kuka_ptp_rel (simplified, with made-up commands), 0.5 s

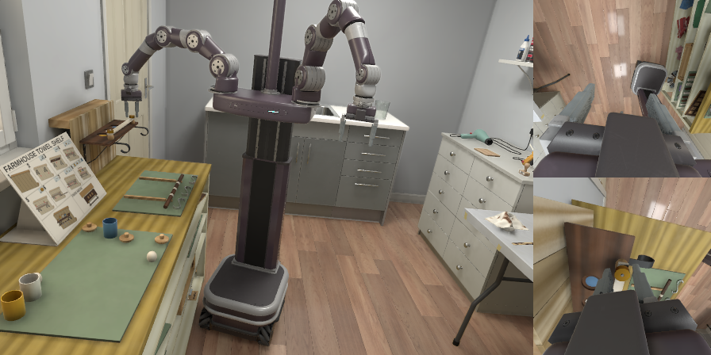R joints 98 56 21 59 0 44 45, -10 -691 262, 0 0 -100, -60 80 0, 37. L joints 39 9 34 97 0 40 -39, 337 414 405, 0 0 -100, 0 -100 0, 94. Torso joints 922. Base. Camera 1672 399 739, -91 -20 -37, -25 96 10

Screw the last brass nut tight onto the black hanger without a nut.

R: PTP_REL {A1 0.17, A2 0.12, A3 -0.04, A4 -0.11, A5 0.68, A6 0.02, A7 -59.27}
